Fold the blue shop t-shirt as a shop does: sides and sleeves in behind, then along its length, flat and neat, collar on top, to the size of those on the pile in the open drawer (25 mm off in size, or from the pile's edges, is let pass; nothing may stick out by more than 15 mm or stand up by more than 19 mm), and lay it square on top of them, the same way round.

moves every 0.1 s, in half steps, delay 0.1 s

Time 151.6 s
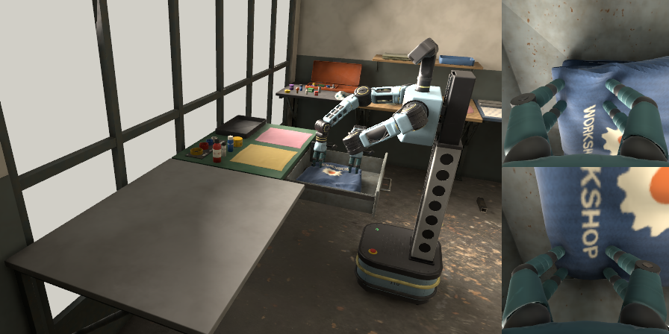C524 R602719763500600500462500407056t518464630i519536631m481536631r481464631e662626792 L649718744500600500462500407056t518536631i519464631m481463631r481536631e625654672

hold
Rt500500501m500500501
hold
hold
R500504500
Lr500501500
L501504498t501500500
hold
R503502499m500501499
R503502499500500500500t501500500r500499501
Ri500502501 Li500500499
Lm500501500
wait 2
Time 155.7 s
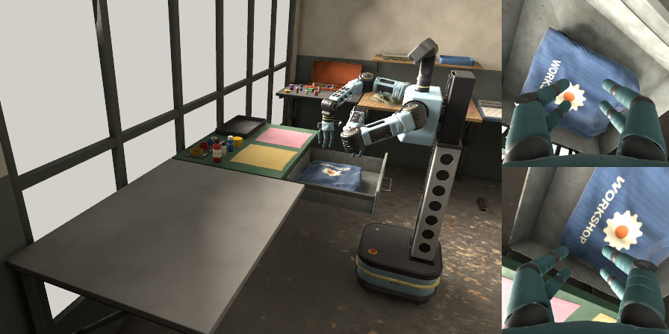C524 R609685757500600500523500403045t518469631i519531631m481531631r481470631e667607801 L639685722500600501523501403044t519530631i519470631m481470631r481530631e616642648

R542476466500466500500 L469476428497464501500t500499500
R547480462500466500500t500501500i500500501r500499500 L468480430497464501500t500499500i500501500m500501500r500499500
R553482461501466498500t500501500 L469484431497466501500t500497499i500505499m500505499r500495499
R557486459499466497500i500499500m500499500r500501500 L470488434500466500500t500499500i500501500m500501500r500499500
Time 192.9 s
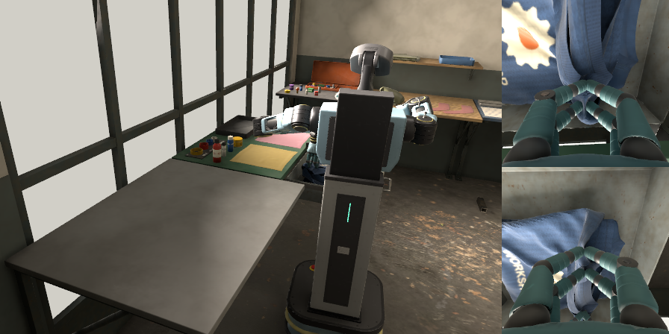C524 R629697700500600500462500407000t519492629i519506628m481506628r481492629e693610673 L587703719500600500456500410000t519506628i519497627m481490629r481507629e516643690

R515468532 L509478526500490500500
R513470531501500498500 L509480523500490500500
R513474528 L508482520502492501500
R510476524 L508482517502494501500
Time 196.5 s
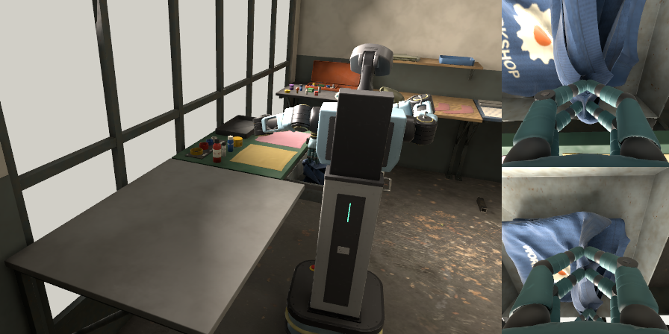C524 R630692704500600500462500407000t519492629i519506628m481506628r481492629e694608673 L586699720501600501458501409000t519506628i519497627m481490629r481508629e516642690

R489514471 L485512461500512500500
R489516471 L487514462500512500500
R487518469 L487516462500514500500
R487520469 L487520465503514499500
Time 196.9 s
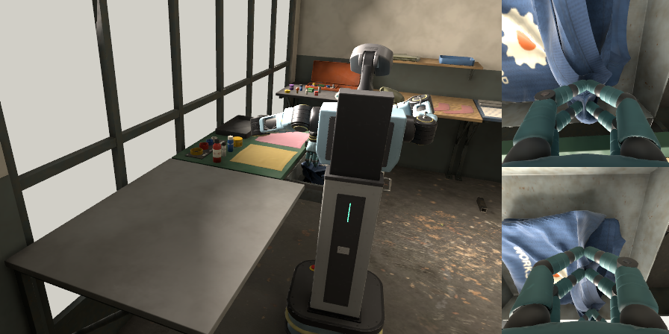C524 R628694699500600500462500407000t519492629i519506628m481506628r481492629e693609673 L584701714501600501451501413000t519506628i519497627m481490629r481508629e512642687

R487520469 L489524466501516498500
R487522472 L488526468501514498500
R487522472e487508505 L491528470500514500500
R487524472e484506506 L492530473500514500500
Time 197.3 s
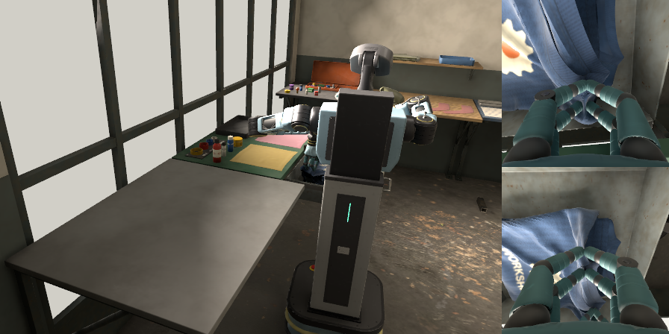C524 R626698695500600500462500407000t519492629i519506628m481506628r481492629e692610674 L582705709502600501444502417000t519506628i519497627m481490629r481507629e509641684

R489526473499498502500 L495532475500514500500
R490526476 L496532478501514498500
R488524478 L496532481503514499500
R489524481 L498530484503514499500
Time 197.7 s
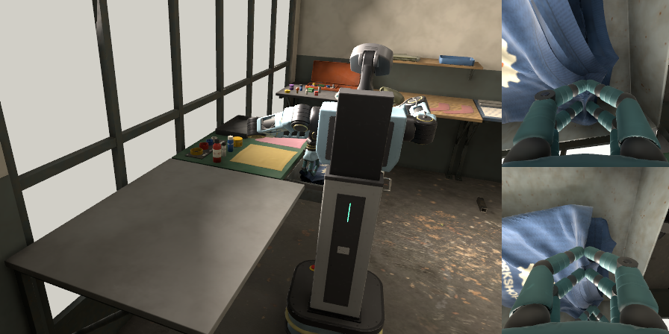C524 R624702691500600500463500407000t519492629i519506628m481506628r481492629e690612675 L581710706502600502438503421000t519506628i519497627m481490629r481507629e508642682

R491524482 L498530484503512499500
R491522484 L501530488501510498500
R493520486 L501528491
R493518488 L501526491
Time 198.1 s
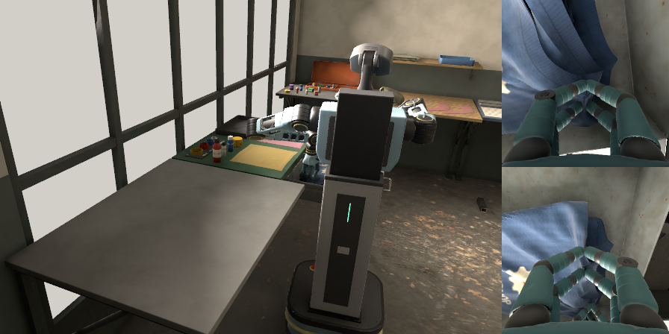C524 R622706689500600500463500407000t519492629i519506628m481506628r481492629e688614675 L581715704503600502434503425000t519506628i519497627m481490629r481507629e508644681

R493516488 L502522494
R497512491 L501514496
hold
hold
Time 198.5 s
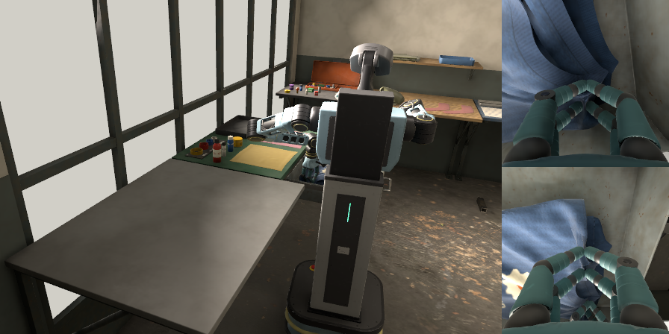C524 R622708688500600500463500407000t519492629i519506628m481506628r481492629e687615675 L581718704503600502433504426000t519506628i519497627m481490629r481507629e509645681

hold
hold
L501500498
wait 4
L501502498
hold
hold
hold
Lt500479487i500530477m500536474r500465474
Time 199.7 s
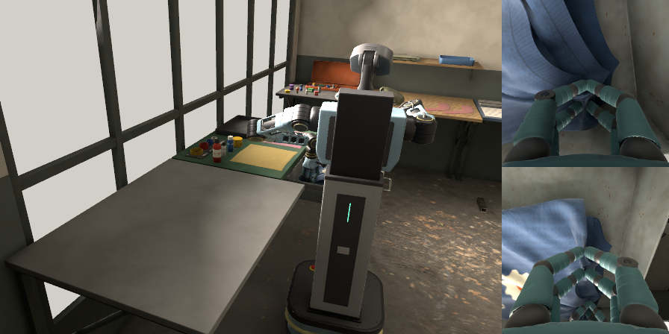C524 R622708688500600500463500407000t519492629i519506628m481506628r481492629e687615675 L581718704503600502433504426000t519507628i519496627m481490629r481508629e509645681

Lt500486492i500521486m500527484r500474484
Lt500499500i500502499m500509497r500493497
L501498498t500508503i500489504m500496502r500506502
Lt500508503i500488504m500495502r500508502
Lm500494502r500508502
Li500493502m500495502r500506501
Lt500501500i500495501m500496501r500501500
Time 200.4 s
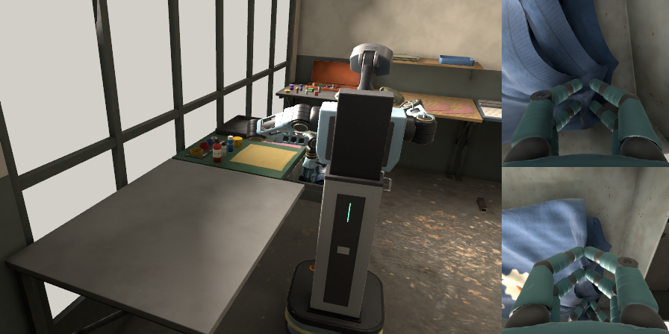C524 R622708688500600500463500407000t519492629i519506628m481506628r481492629e687615675 L581718704503600502433504426012t519514631i519487631m481486631r481515631e509645681

Lt500506500i500490501m500491501r500504500
L501500498t500505500i500490500m500490501
L501502498
Lm500494500
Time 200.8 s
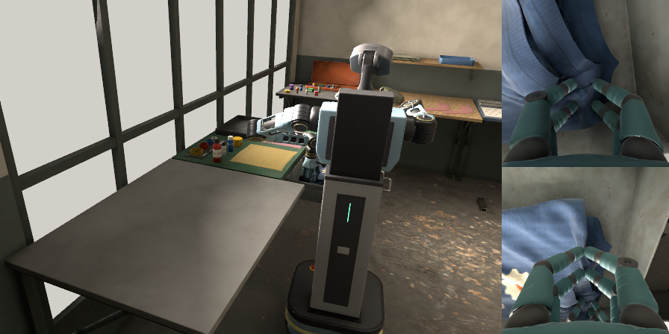C524 R622708688500600500463500407000t519492629i519506628m481506628r481492629e687615675 L581718704503600502433504426025t519519631i519478631m481479632r481519631e509645681

Lt500506500i500492500m500490500r500506500
Lm500490500
L501502498m500492500
Li500497499
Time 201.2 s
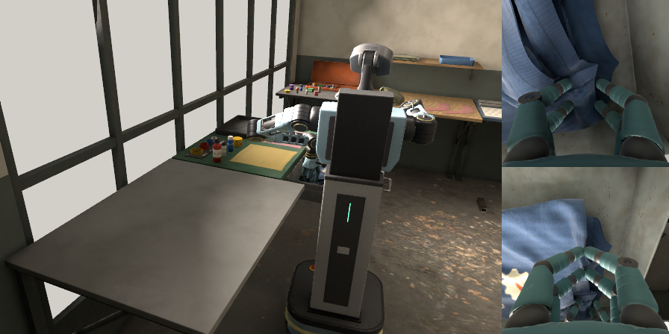C524 R622708688500600500463500407000t519492629i519506628m481506628r481492629e687615675 L581718704503600502433504426037t519525631i519472631m481472631r481524632e509645681

Lt500505499i500493499m500491499r500505499
hold
Lt500504500r500504500
L501502498
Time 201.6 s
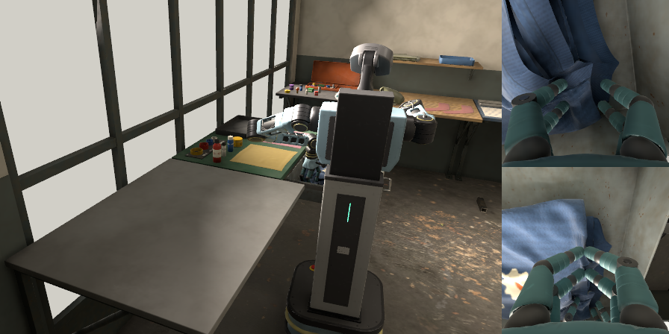C524 R622708688500600500463500407000t519492629i519506628m481506628r481492629e687615675 L581719704503600503433504426048t519530631i519466630m481466630r481529631e509645681

Li500499500m500498500
Li500500501m500499501
Li500501501m500500501
Li500502501m500501501
Li500502501m500501501
Li500502500m500502501
Li500502500m500502501
Li500502500m500502501
L499500497i500502500m500503500
L499494497500498500500i500502500
L499488497502494501500i500502500m500503500
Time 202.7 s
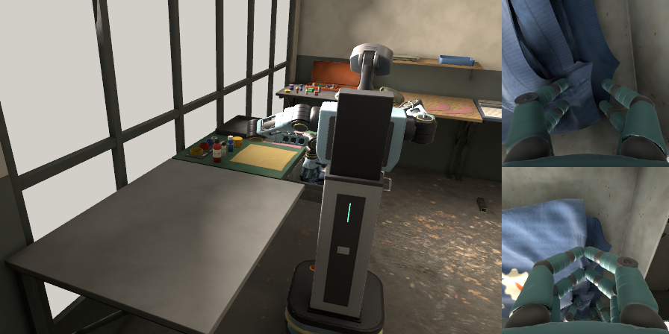C524 R622708688500600500463500407000t519492629i519506628m481506628r481492629e687615675 L581719704503600503433504425045t519530631i519469631m481468631r481530631e509645681

L499482497503490499500i500501500m500503500
L499476497504488498500m500503500
L499472497505486496500
R500498500 L501472496505484496500m500500499
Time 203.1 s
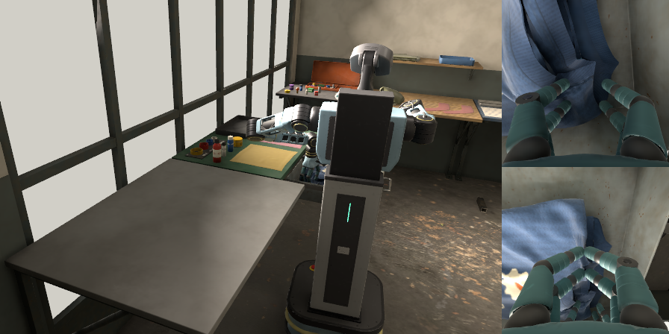C524 R622708688500600500463500407000t519492629i519506628m481506628r481492629e687615675 L581715704504600505438506422044t519530631i519470631m481471632r481530631e507644680

R503492502 L499472494507482497500m500499500
R506488506 L500472493507482497500m500499500
R509482511 L500472490507482497500
R510478514 L500474490507480497500
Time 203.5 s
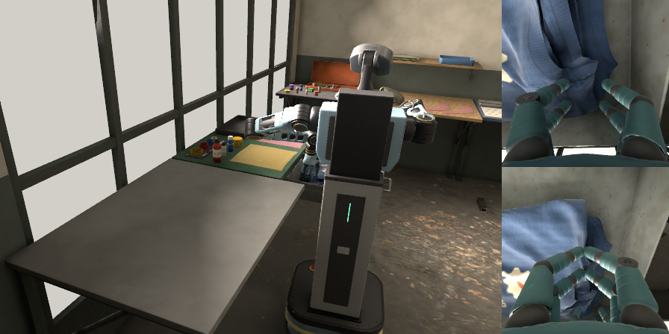C524 R622707689500600500463500407000t519492629i519506628m481506628r481492629e688614675 L581711703505599509446510416044t519530631i519470631m481470631r481530631e506642679

R510474517501502498500 L498476489507480497500
R512470518 L501478488507480497500
R513470521 L499480487505482496500
R514470519 L501482488505484496500
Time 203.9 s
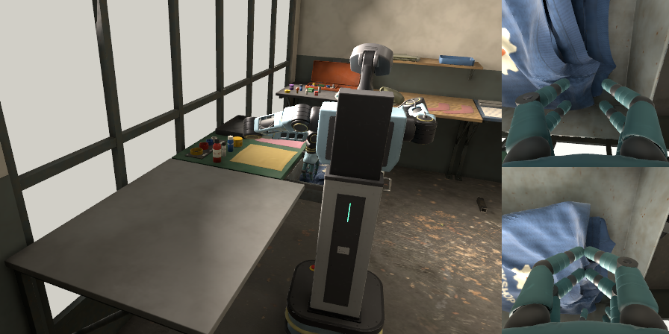C524 R624702692500600500462500407000t519492629i519506628m481506628r481492629e690612675 L580708701506599513455514412044t519530631i519470631m481470631r481530631e504641678

R514472519 L499486487505486496500
R512474518 L501488488504488498500
R510476514 L501492488
R508480510 L500494490
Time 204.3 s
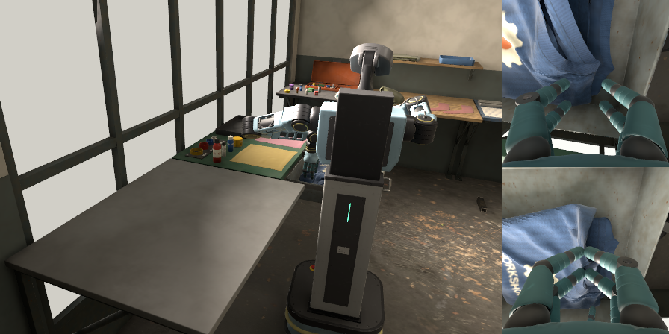C524 R626698695500600500462500408000t519492629i519506628m481506628r481492629e691610674 L580706700506599515462517409044t519530631i519470631m481470631r481530631e503640677

hold
R503494502
hold
hold
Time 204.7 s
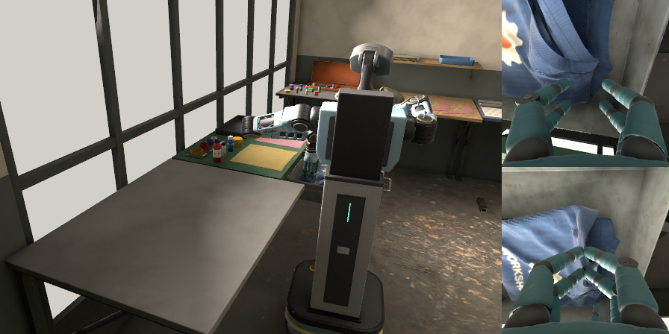C524 R626697696500600500462500407000t519492629i519506628m481506628r481492629e692609674 L580706699506599515462517409044t519530631i519470631m481470631r481530631e503640677

L501498498
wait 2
R501492498 L501492498
R501478498e500476500 L501478498e499480502
R501458498e500458500 L501458498e499462502
R501442498e500442500 L501442498e499446502
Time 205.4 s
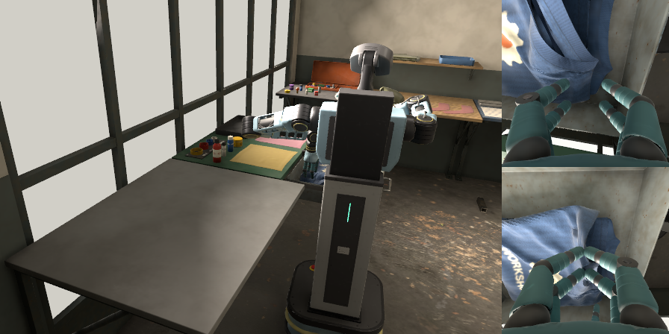C524 R626695696500600500462500408000t519492629i519506628m481506628r481492629e692607674 L580704699506599515462516409044t519530631i519470631m481470631r481530631e503637677

R502434497e501438498 L501434498e499440502
R501434498e501438498 L501434498e499440502
R501438498e501442498 L501438498e500442500
R501446498e500446500 L501446498e500444500
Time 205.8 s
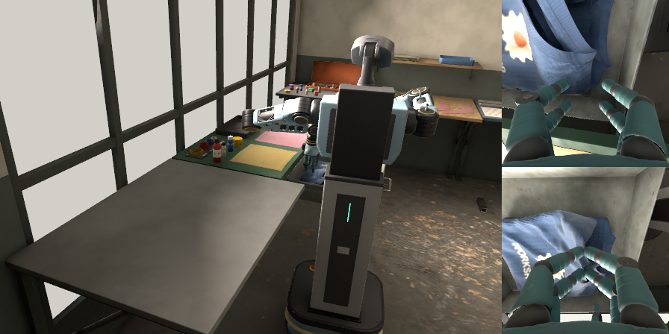C524 R626685696500600500462500407000t519492629i519506628m481506628r481492629e692597674 L580694699506599515462517409044t519530631i519470631m481470631r481530631e502628677

R501462498e499458502 L502462497e503454499
hold
hold
hold
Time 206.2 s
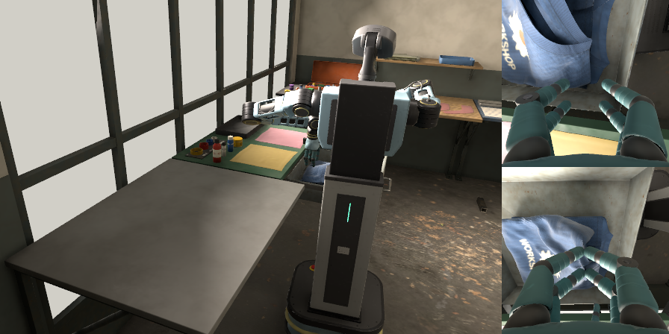C524 R626680696500600500462500407000t519492629i519506628m481506628r481492629e692592674 L580688699506599515462517409044t519530631i519470631m481470631r481530631e503622677

hold
hold
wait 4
L501500496502500494500i500499500
L502504494502498489500m500499500r500501500
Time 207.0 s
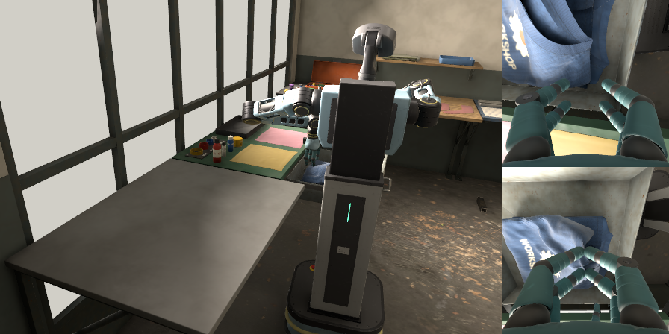C524 R626679696500600500462500407000t519492629i519506628m481506628r481492629e692592674 L580688699506599515462517409044t519530631i519470631m481470631r481530631e503622677

L502508489504498483500
L503512488503498481500t500501500i500499500
L505512486504496476500m500499500r500501500
L506514485505496475500i500499500m500499500r500501500
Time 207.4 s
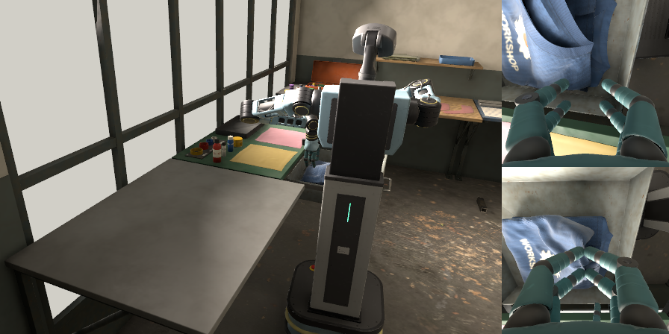C524 R626679696500600500462500407000t519492629i519506628m481506628r481492629e692592674 L581690698514597517465521409045t519531631i519469631m481470631r481531631e499619673

L504516483506496470500t500501500i500499500
L505518482507496468500t500501500i500498500m500498500r500502500
L505518482505496467500
L505518482505496467500t500501500
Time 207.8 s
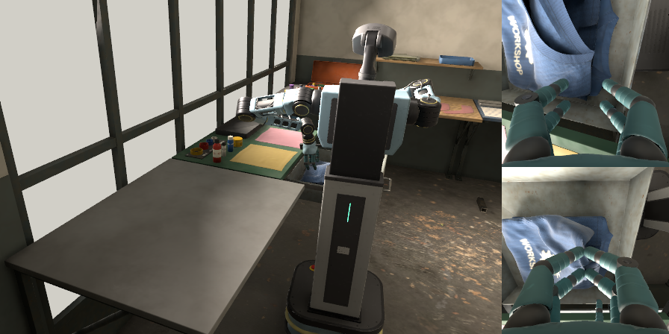C524 R626679696500600500462500407000t519492629i519506628m481506628r481492629e692592674 L582692696529593521471529409047t519532631i519468631m481468631r481532631e495615668

L505518482504496469500
L505518482506498470500
L504516483505498472500
L503514485504498476500
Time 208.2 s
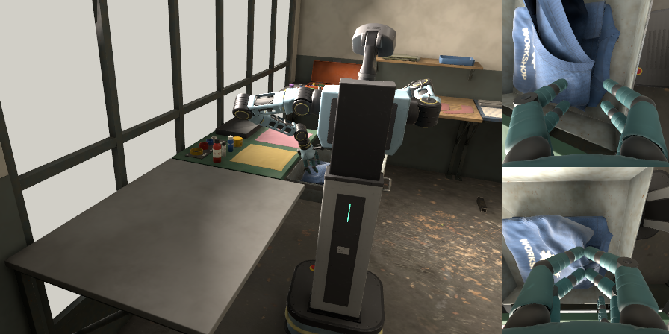C524 R626679696500600500462500407000t519492629i519506628m481506628r481492629e692592674 L583695694544587524478536409049t519532631i519468631m481468631r481532631e493611665

L505512486
L505510486501500491500
hold
hold
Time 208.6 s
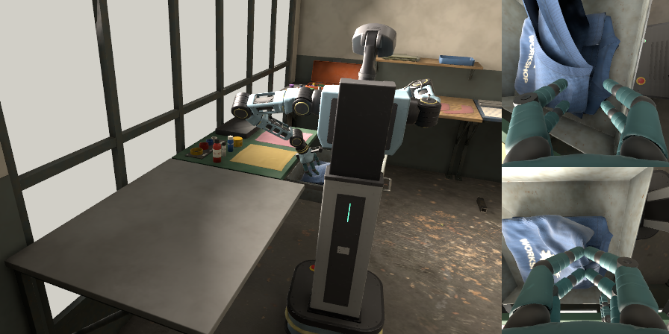C524 R626679696500600500462500407000t519492629i519506628m481506628r481492629e692592674 L584697692551582525482539409049t519532631i519468631m481468631r481533631e492611664

hold
hold
R501496498 L504500498503498499500
R499492502 L506500499507496497500t500499500i500502500m500502500r500498500
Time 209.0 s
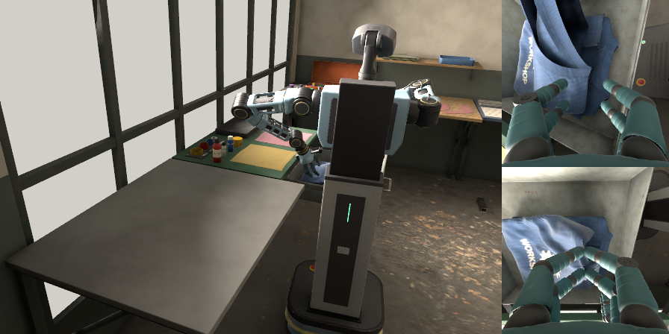C524 R626679696500600500462500407000t519492629i519506628m481506628r481492629e692592674 L584697692552582525483539410049t519532631i519468631m481468631r481533631e493611664

R498488503 L508498498512494496500i500501500m500501500r500499500
R497486505 L509496497515492496500i500501500m500501500r500499500
R496486507 L511496498516490494500t500496499i500507499m500507499r500493499
R496484507 L514494497519490493500t500499500i500501500m500501500r500499500
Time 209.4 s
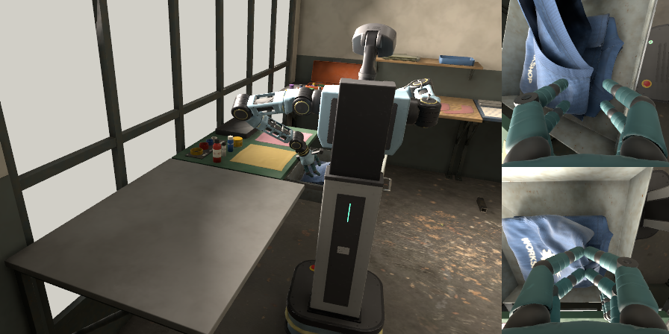C524 R626678697501600500462500408000t519492629i519506628m481506628r481492629e691591674 L585697692552579533487545412045t519531631i519470631m481470631r481530631e493613663

R493482507 L516494498520490492500t500496500i500506499m500506499r500494499
R493482507 L516494498521490490500t500500501i500501500m500501500r500499500
R496482507 L516494498521490490500t500499500i500499500m500499500r500500501
R496482507502500501500 L514496497521490490500i500499500m500499500r500501500
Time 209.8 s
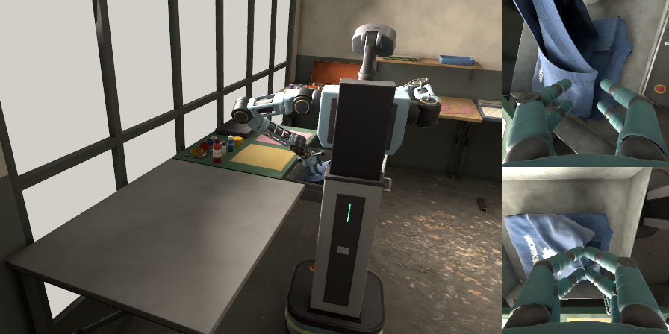C524 R625675698500600500462500407000t519492629i519506628m481506628r481492629e691590674 L587696692554572544494555417040t519529631i519473631m481473631r481527631e493616662

R496484507 L513496499520490492500
R496484507 L513496499517490492500
R496486507 L510494500
R497488505 L510496500508496498500
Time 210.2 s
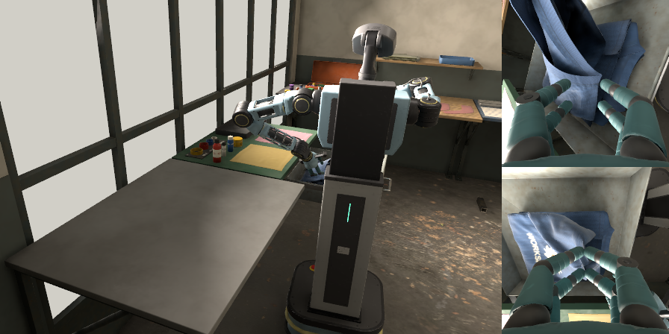C524 R624673700500600501462500407000t519492629i519506628m481506628r481492629e690589674 L589696692554565553501563422040t519528631i519472631m481472631r481528631e494620661

hold
L504498498
hold
hold
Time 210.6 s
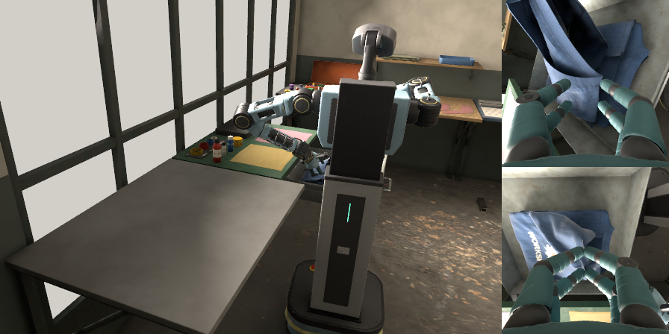C524 R623672700500600501462500407000t519492629i519506628m481506628r481492629e690589674 L590695692554564555501564423040t519528631i519472631m481472631r481528631e494621661

hold
L501500498i500499500m500499500r500501500
L503502502
L506504506t500501500
L507506507
L509506508
L509508508i500499500m500499500r500501500
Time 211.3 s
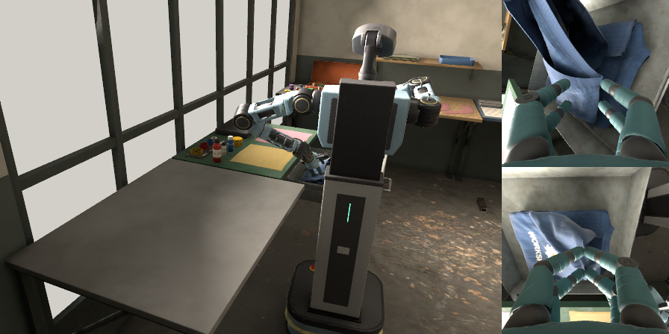C524 R623672700500600501462501407000t519492629i519506628m481506628r481492629e690589674 L590696694554564555501564423042t519529631i519471631m481471631r481529631e495623661

L507508507
L507510507
L507510507
L507510507t500501500
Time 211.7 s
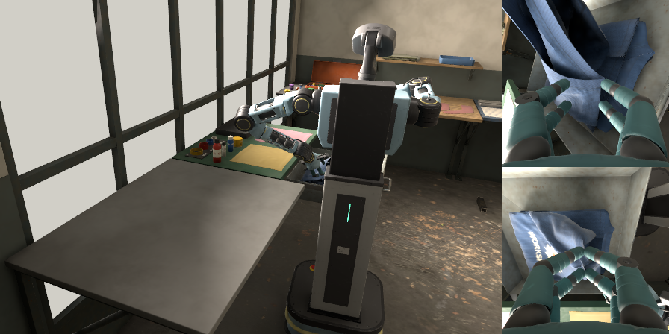C524 R623672700500600501462501407000t519492629i519506628m481506628r481492629e690589674 L591698695554564555501564423042t519529631i519471631m481471631r481529631e496625661

L506512506
L507512504
L506512502
L506512502i500499500m500499500r500501500
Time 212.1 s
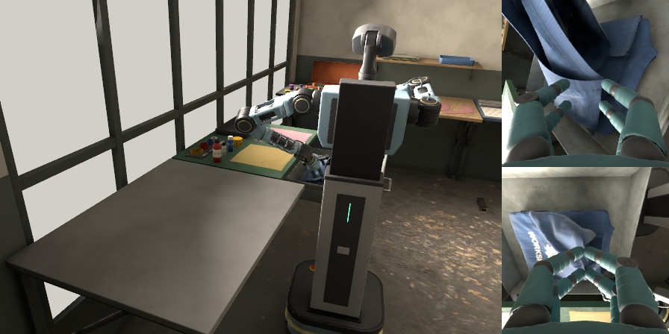C524 R623672700500600501462501407000t519492629i519506628m481506628r481492629e690589674 L592700696554564555501564423043t519530631i519471631m481471631r481529631e497627661

L506514502498500499500
L506514502
L504514501
L502514501t500501500i500499500m500499500r500501500e506508506
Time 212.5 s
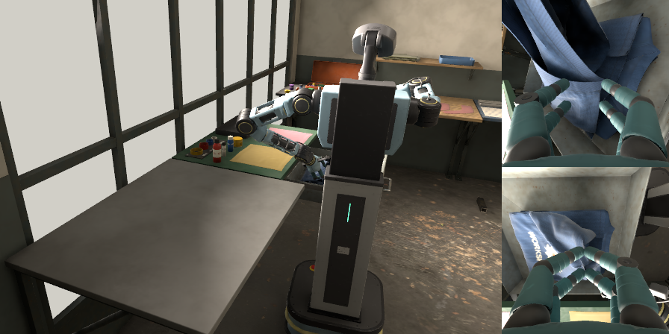C524 R623672700500600501462501407000t519492629i519506628m481506628r481492629e690589674 L593702697554564554501564423044t519530631i519470631m481470631r481530631e498629661

L503514499e506508506
L503514499
L504514501
L503514499
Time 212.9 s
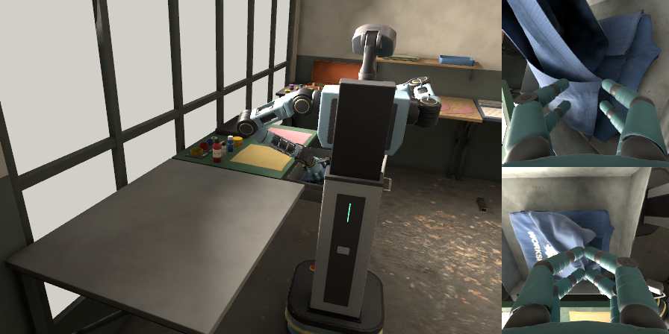C524 R623672700500600501462500407000t519492629i519506628m481506628r481492629e690589674 L593704697554564554502564423045t519531631i519469631m481470631r481530631e499630662

L503514499
L501516498
L501516498
L504514498
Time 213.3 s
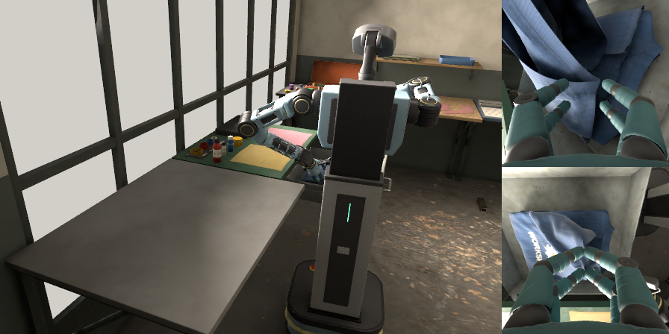C524 R623672700500600501462501407000t519492629i519506628m481506628r481492629e690589674 L594707697554564554502564423045t519531631i519469631m481469631r481531631e499632662

L504514498
L501514498
L501510498
hold
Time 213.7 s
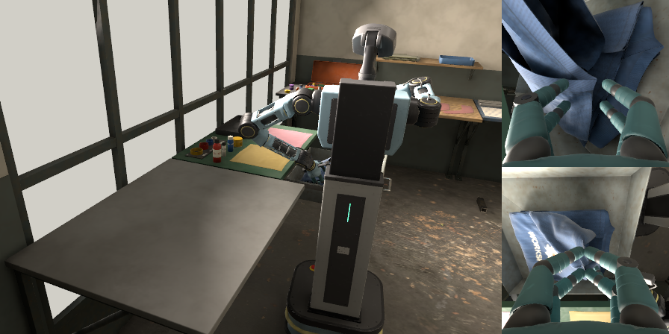C524 R623672700500600501462500407000t519492629i519506628m481506628r481492629e690589674 L594709697554564554502564423045t519531631i519469631m481469631r481531631e500633661

hold
hold
L501500503
L503500507
L505500511
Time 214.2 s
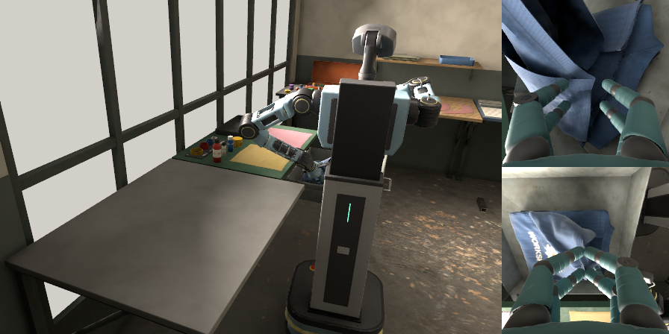C524 R623672700500600501462501407000t519492629i519506628m481506628r481492629e690589674 L594710698554564554502564423045t519531631i519469631m481469631r481531631e500633661

L507500514
L509500516502502501500
L509500518
L509500518
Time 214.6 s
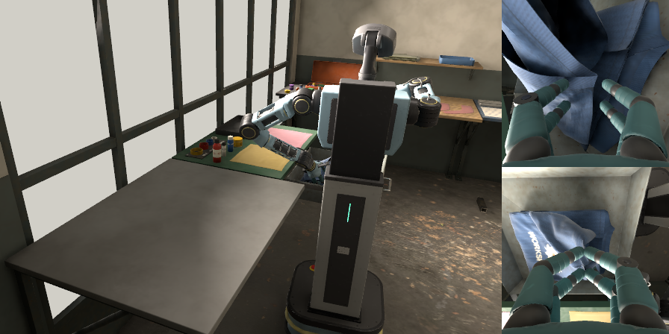C524 R623672700500600501462501407000t519492629i519506628m481506628r481492629e690589674 L595710700554564554501564423045t519531631i519469631m481469631r481531631e501634662

L508500520
L508500517
L508500517
L507498514
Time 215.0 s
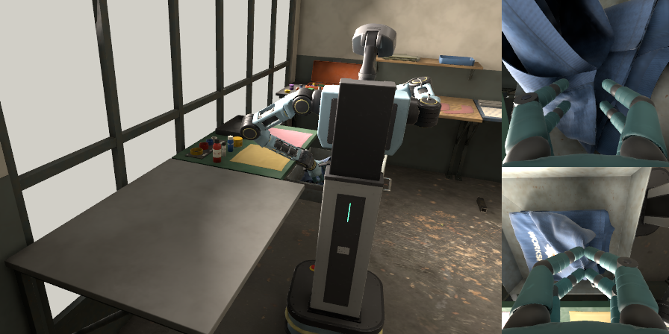C524 R623672700500600501462501407000t519492629i519506628m481506628r481492629e690589674 L596711703554564554501564423045t519531631i519469631m481469631r481531631e502635664

L507498512
L504500508
hold
hold
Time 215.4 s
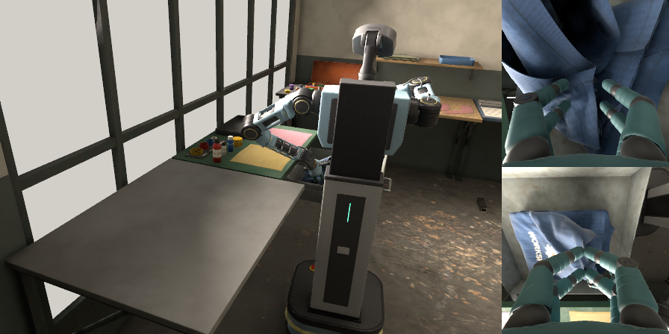C524 R623672700500600501462501407000t519492629i519506628m481506628r481492629e690589674 L597710705554564554501564423045t519531631i519469631m481469631r481531631e503635664

hold
hold
R501498498 L501496496t500503500i500497500m500497500r500503500
L498494492501498498500t500505500i500495500m500495500r500505500
R501496498 L497494491
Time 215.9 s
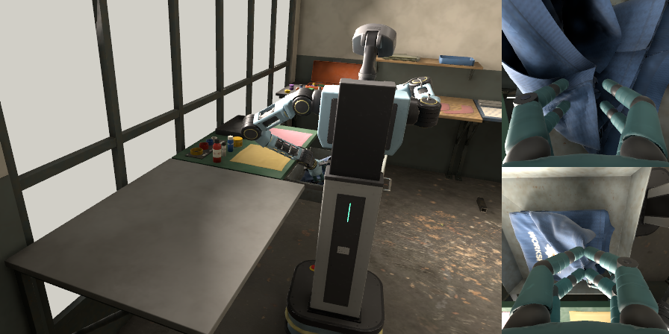C524 R623672700500600501462500407000t519492629i519506628m481506628r481492629e690589674 L597710705554564554501564423050t519533631i519467631m481467631r481533631e503635664

R501496498 L497494491503498499500t500505500i500494500m500494500r500506500
R500494500 L497496491
L497494491503500499500t500505500i500494500m500495500r500505500
R500494500 L497494491503500499500
